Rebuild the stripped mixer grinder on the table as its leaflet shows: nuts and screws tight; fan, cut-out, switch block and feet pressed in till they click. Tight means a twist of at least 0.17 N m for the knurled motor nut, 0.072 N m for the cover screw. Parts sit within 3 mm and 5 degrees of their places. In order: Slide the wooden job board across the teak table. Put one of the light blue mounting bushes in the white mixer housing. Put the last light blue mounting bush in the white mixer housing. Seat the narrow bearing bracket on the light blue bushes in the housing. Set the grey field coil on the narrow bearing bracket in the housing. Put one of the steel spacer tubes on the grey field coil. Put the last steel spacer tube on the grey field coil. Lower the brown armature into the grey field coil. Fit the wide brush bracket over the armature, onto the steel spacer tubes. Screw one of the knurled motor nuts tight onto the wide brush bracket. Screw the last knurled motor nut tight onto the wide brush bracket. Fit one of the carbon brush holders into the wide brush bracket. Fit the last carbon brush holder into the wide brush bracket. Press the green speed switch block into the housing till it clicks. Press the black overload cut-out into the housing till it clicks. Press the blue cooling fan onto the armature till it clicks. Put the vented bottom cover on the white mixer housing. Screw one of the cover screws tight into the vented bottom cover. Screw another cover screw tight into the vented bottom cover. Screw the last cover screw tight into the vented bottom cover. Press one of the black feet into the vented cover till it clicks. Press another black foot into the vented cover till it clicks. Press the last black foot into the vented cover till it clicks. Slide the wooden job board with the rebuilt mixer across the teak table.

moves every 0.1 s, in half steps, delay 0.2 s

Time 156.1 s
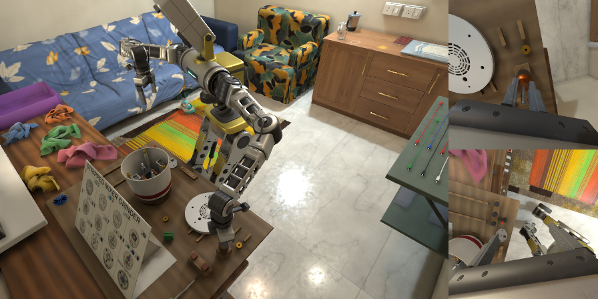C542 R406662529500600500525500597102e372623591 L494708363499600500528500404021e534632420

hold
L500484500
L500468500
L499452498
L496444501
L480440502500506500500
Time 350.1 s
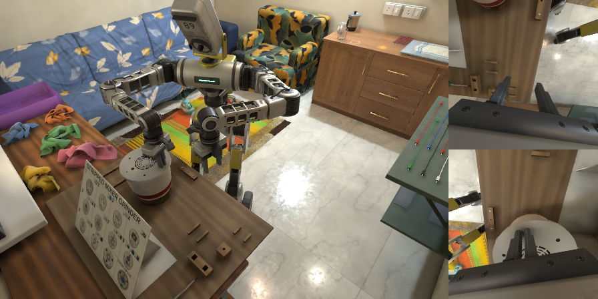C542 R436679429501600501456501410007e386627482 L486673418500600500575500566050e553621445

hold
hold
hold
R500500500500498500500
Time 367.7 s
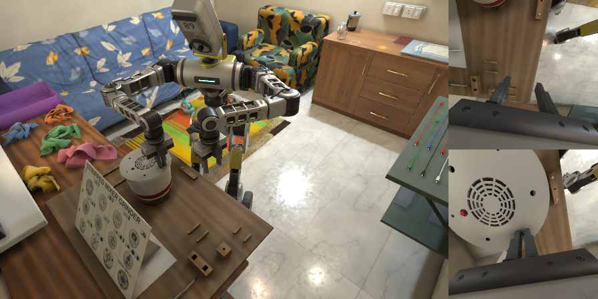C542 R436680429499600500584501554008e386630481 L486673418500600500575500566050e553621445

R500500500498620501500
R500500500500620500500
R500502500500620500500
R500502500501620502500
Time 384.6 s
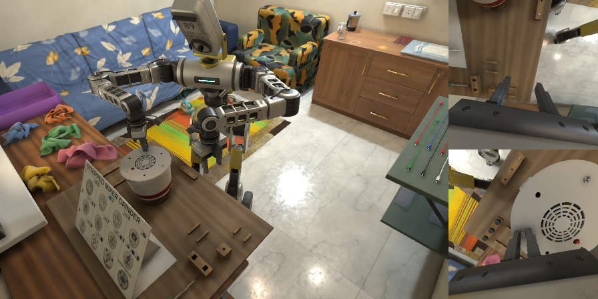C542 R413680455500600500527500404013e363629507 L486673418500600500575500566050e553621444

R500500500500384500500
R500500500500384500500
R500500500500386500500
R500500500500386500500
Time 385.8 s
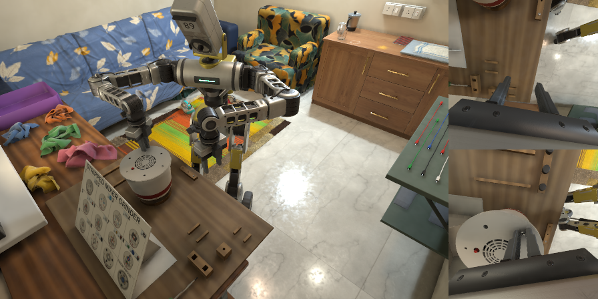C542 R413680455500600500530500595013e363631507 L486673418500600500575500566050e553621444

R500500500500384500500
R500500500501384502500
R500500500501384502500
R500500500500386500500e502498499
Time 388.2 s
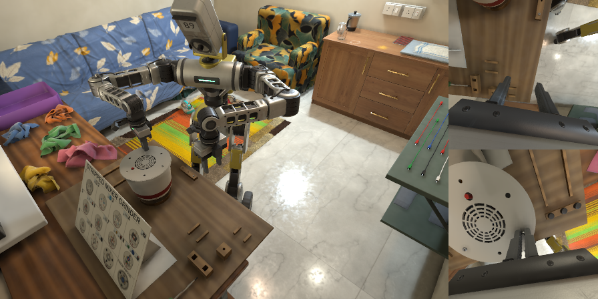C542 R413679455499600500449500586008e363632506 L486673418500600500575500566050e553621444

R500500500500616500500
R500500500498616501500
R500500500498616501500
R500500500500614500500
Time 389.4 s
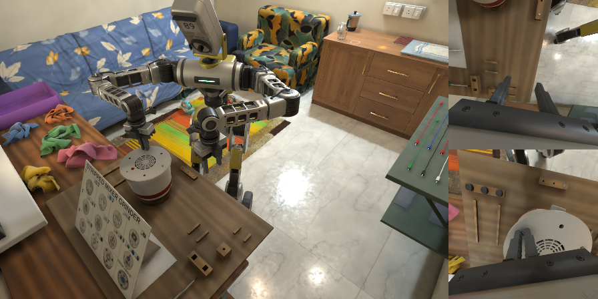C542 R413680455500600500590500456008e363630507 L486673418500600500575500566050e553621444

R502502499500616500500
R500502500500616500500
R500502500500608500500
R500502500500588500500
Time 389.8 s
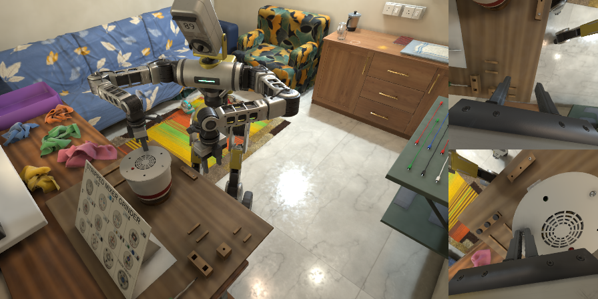C542 R413680455500600500525500403008e363629507 L486673418500600500575500566050e553621444

R500502500500562500500e502494499
R500502500500530500500
hold
hold
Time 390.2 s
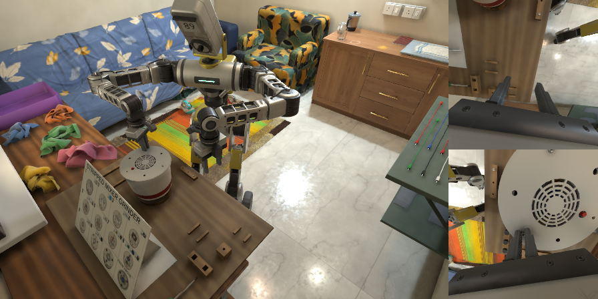C542 R413680455500600500462500408008e363629507 L486673418500600500575500566050e553621444

R500502500500500500510
R500502500500500500505
R500500500500498500500
R500500500500472500500
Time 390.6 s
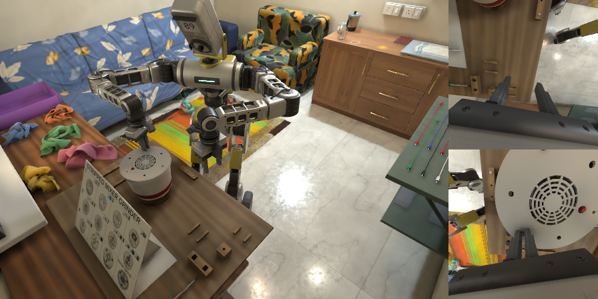C542 R413680455500600500458500409016e363628507 L486673418500600500575500566050e553621444

R500498500500440500500
R500500500500412500500
R500498500500394500500
R500498500500386500500
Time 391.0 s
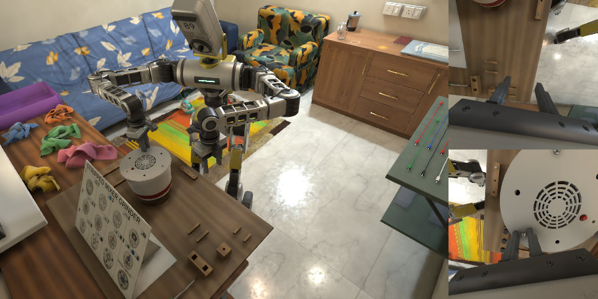C542 R413680455500600500478500402018e363629507 L486673418500600500575500566050e553621444

R500500500500384500500e500496500
R500500500500384500500
R500500500500384500500
R500500500500384500500
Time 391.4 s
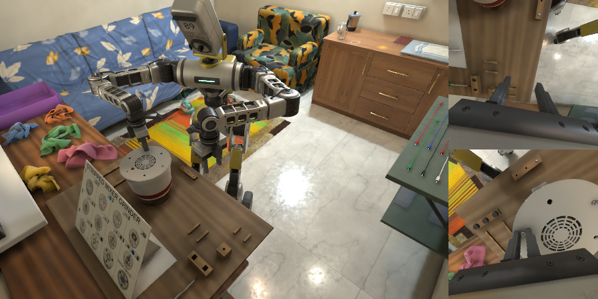C542 R413680455500600500556500417013e363629507 L486673418500600500575500566050e553621444

R500500500500384500500
R500500500500384500500
R500500500500384500500
R500500500500384500500e502494499
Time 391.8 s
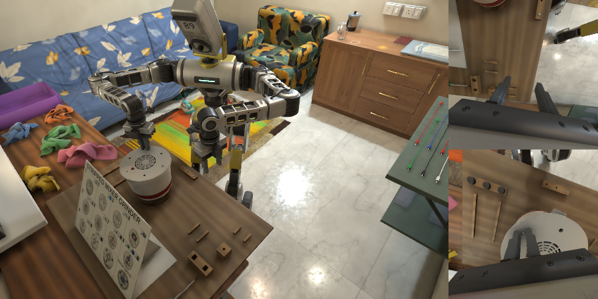C542 R413680455500600501600500498013e363631507 L486673418500600500575500566050e553621444

R500500500500384500500
R500500500500384500500
R500500500502384499500
R500500500502384499500
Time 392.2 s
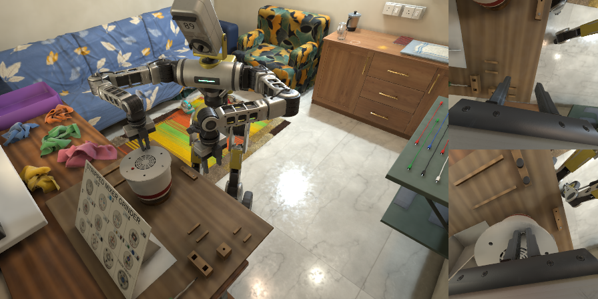C542 R413679455499600500575500567013e363630507 L486673418500600500575500566050e553621444

R500500500500384500500
R500500500500384500500
R500500500500384500500e502496499
R499500498500384500500
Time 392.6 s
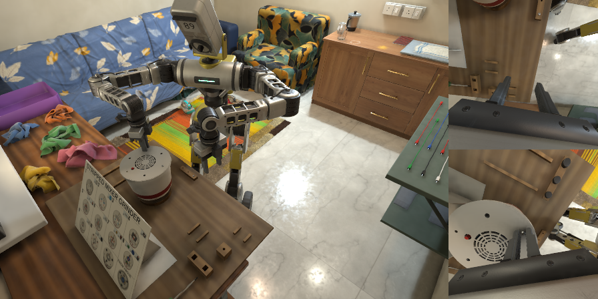C542 R413679455499600500499500600013e363631506 L486673418500600500575500566050e553621444

R500500500500386500500
R500500500500386500500
R500500500500384500500
R500500500500384500500
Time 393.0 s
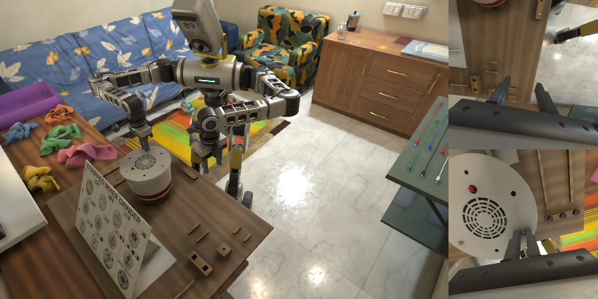C542 R413679455500600499424500565013e363632507 L486673418500600500575500566050e553621444

R500500500500386500500e502500499
R500500500500400500500
R500500500500422500487
R500500500500454500500
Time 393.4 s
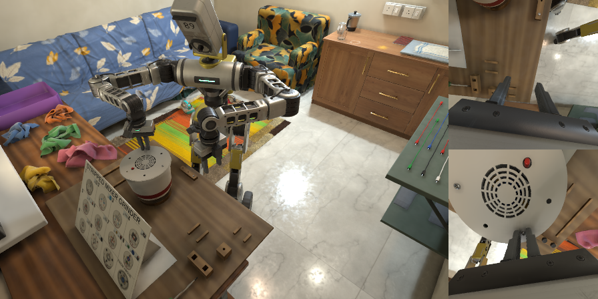C542 R413679455500600499401500486013e363632507 L486673418500600500575500566050e553621444

hold
hold
R500502500500502500500
R500502500500526500500
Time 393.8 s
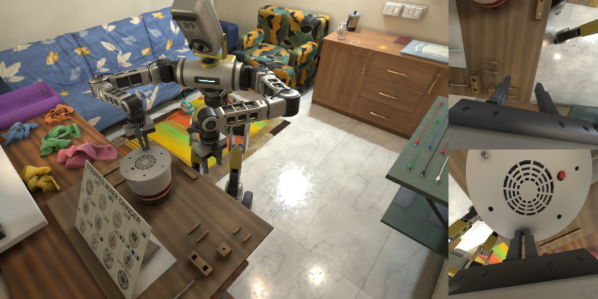C542 R413679455501600499413500450007e363633507 L486673418500600500575500566050e553621444

R500502500500560500500
R500502500500588500500e502494499
R500502500500606500500
R500502500500614500500
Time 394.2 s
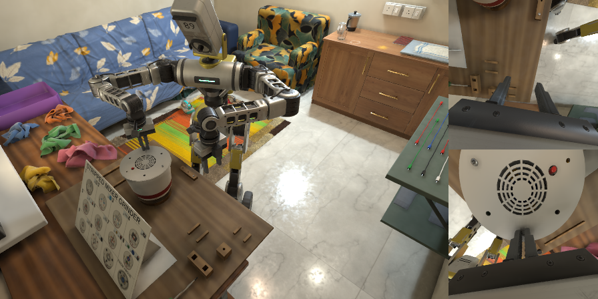C542 R413679455500600499405500470007e363633507 L486673418500600500575500566050e553621444

R500502500500616500500
R500502500500616500500
R500502500500616500500e502492499
R500502500500616500500
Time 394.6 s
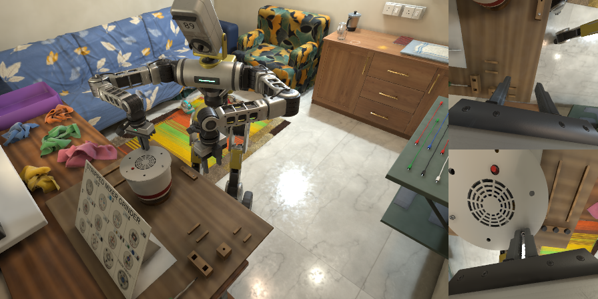C542 R413679455499600499418500557007e363632507 L486673418500600500575500566050e553621444

R500502500500616500500
R500502500500614500500
R500502500500614500500
R500502500500616500500
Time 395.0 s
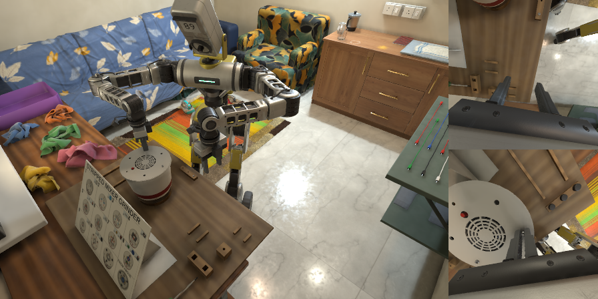C542 R413679455499600500479500598007e363631506 L486673418500600500575500566050e553622445

R500502500500616500500e502492499
R500502500500616500500
R500502500498616501500
R500502500498616501500
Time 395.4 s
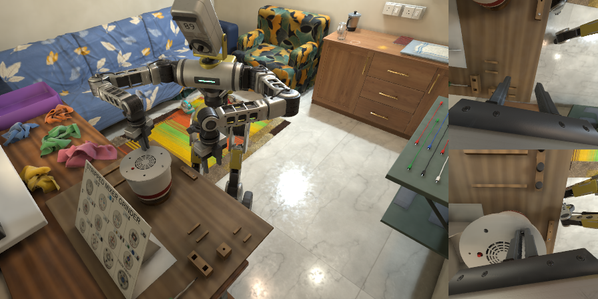C542 R413679455500600501559500581007e364631506 L486673418500600500575500566050e553621445

R500502500500616500500
R500502500500616500500
R500502500500616500500e502494499
R500502500500616500500
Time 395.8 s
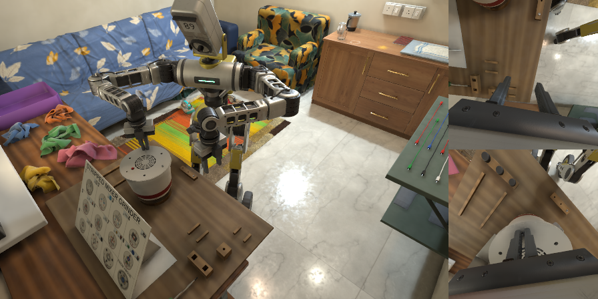C542 R413679455500600501600500508007e363630507 L486673418500600500575500566050e553621444

R500502500500616500500
R499502498500616500500
R499502498500616500500
R499502498500616500500e502496499
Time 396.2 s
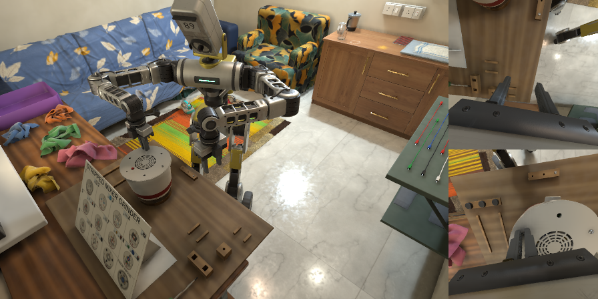C542 R413679455501600500572500430007e363630507 L486673418500600500575500566050e553621444

R499502498500614500500
R500502500500598500500
R500502500500576500500
R500502500500546500500
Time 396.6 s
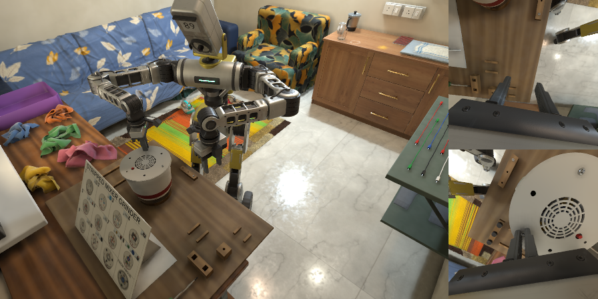C542 R414679455501600500495500400007e363629507 L486673418500600500575500566050e553621444

R500502500500518500500
hold
hold
R500502500500500500510
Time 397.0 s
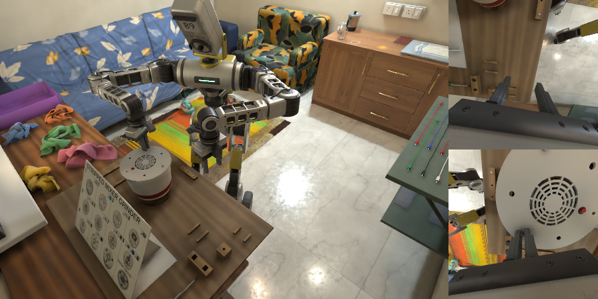C542 R414679455501600500459500409007e363629507 L486673418500600500575500566050e553621444

R500502500500500500506
hold
hold
R499500498500486500500
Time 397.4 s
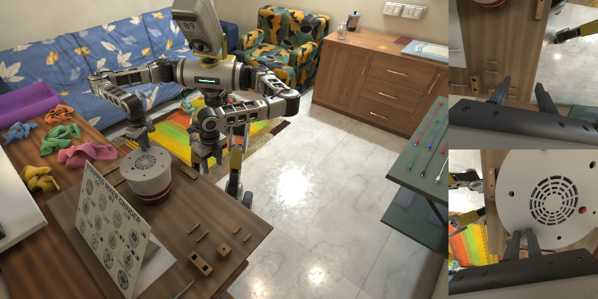C542 R414680455501600500458500409013e363629507 L486673418500600500575500566050e553621444

R499500498500456500500e502492499
R500500500500426500500
R500498500500402500500
R501500502500390500500
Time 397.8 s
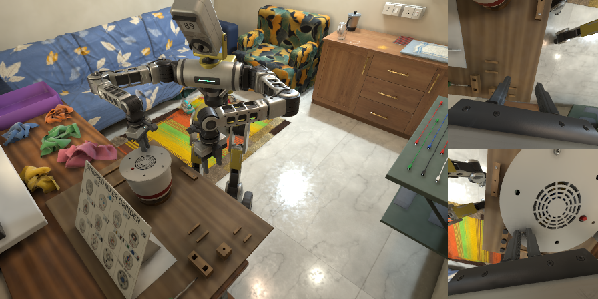C542 R413680455501600500479500402013e363629507 L486673418500600500575500566050e553621444

R500500500500384500500
R500500500500384500500
R500500500500384500500
R500500500500384500500e500496500
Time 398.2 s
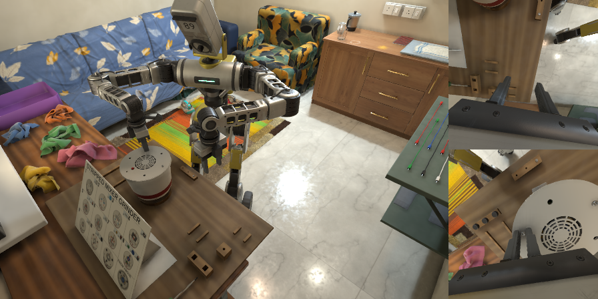C542 R413680455501600501564500423013e363630507 L486673418500600500575500566050e553621444

R500500500500384500500
R500500500500384500500
R500500500500384500500
R500500500500384500500
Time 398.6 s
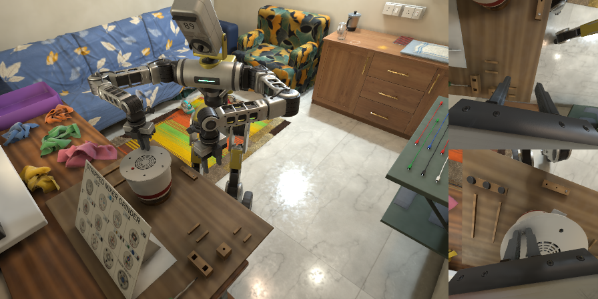C542 R413680455500600501600500498013e363630506 L486673418500600500575500566050e553621444

R500500500500384500500
R500500500500384500500
R500500500500384500500e502496499
R500500500502384499500
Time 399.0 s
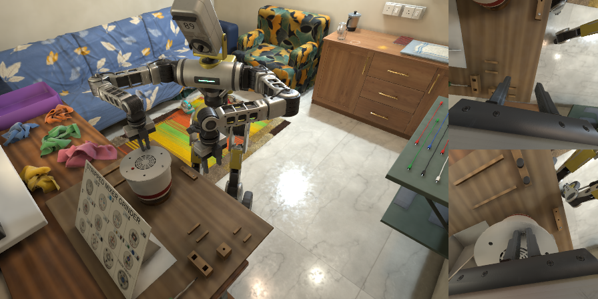C542 R413680455499600500574500567013e364631506 L486673418500600500575500566050e553621444

R500500500502384499500
R500500500500384500500
R500500500500384500500
R500500500500384500500
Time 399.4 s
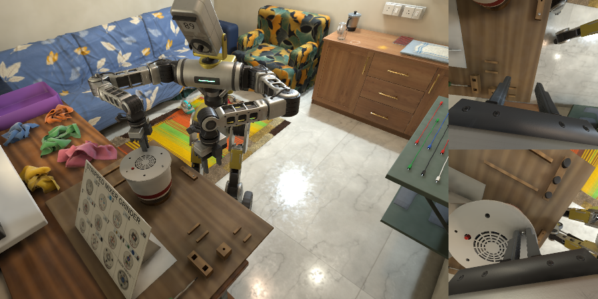C542 R413680455499600500498500600013e364631506 L486673418500600500575500566050e553621444

R499500498500384500500e500500500
R500500500500384500500
R500500500500386500500
R500502500500384500500
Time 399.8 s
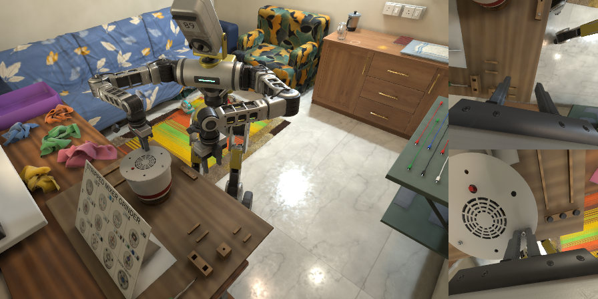C542 R413680455499600499423500564013e363632507 L486672418500600500575500566050e553621444

R500500500500384500500e500498500 Le501500502
R500500500500392500500
R500500500500412500500
R500500500500438500487
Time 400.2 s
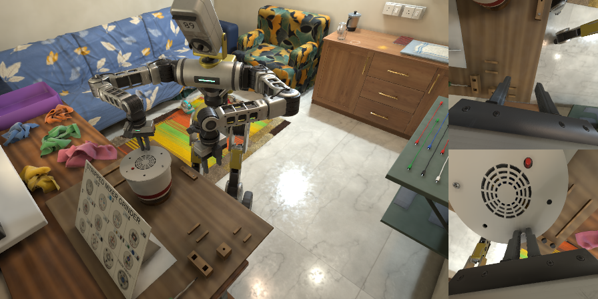C542 R413680455500600499401500485013e363632507 L486673418500600500575500566050e553621444

R500500500500470500500
hold
hold
R500500500501512502500
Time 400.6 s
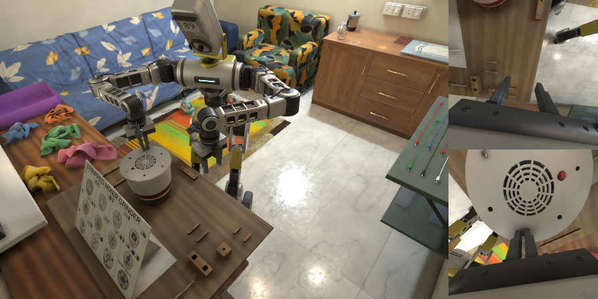C542 R413680455501600499413500450008e363633507 L486673418500600500575500566050e553621445

R500500500501542502500
R500500500500574500500
R500500500500598500500e500496500
R500500500500610500500
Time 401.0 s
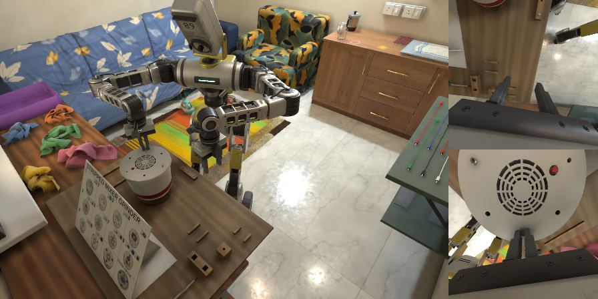C542 R413680455500600500405500469008e363633507 L486673418500600500575500566050e553621445

R500500500500616500500
R500500500500616500500
R500500500500616500500e500492500 Le501500502
R500500500498616501500
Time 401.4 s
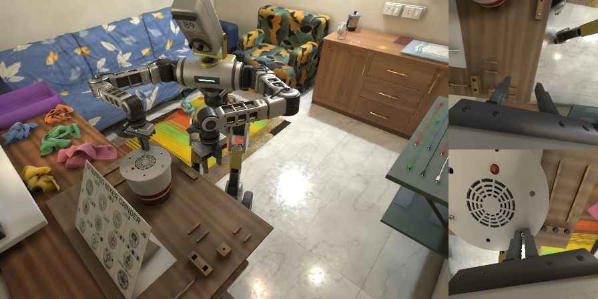C542 R413680455500600500412500548008e363632506 L486673418500600500575500566050e553621445

R500500500498616501500
R500500500500616500500
R500500500500616500500
R500500500500616500500
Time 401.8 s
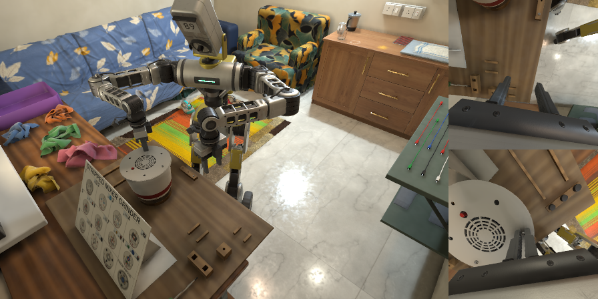C542 R413680455499600500478500598008e363631506 L486673418500600500575499566050e553621445

R500500500498616501500e502492499
R500500500498616501500
R502500499500616500500
R502500499500616500500
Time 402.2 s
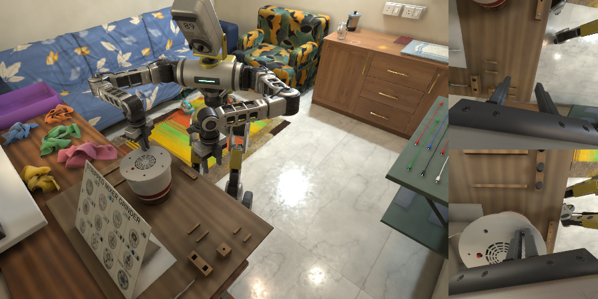C542 R413680455499600501559500581008e364631506 L486673418500600500575500566050e553621445

R502500499498614501500
R499500498498614501500e498492504
R499500498498616501500
R499500498500616500500
